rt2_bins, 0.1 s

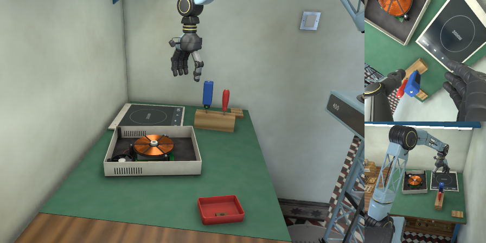R 671 -378 264, -2 1 -100, 59 -81 -2, 97, tips 0 -61 175, 30 59 178, 0 59 178, -30 59 178. Base. Camera 685 741 557, 0 -90 -43, -100 -2 4

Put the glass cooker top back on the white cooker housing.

0 140 131 122 131 130 157 89 128 128 128 128 128 128 128 128 128 128 128 128 128 128 128
